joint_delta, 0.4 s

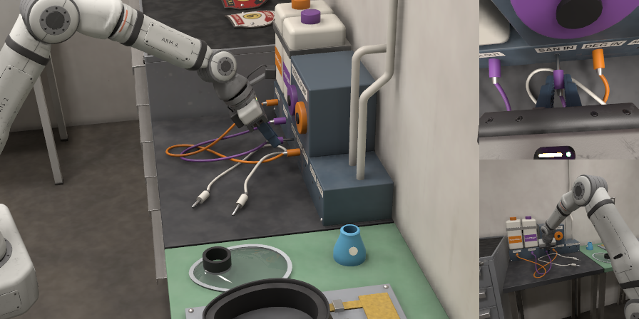R joints 2 31 92 -19 27 31, 741 -58 855, 51 -17 -85, -31 -95 0, 14. Torso joints 324. Base. Camera 9 -1464 1677, 37 80 -48, 90 -44 -4

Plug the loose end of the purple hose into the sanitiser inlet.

R506529453519514474486 B500500500
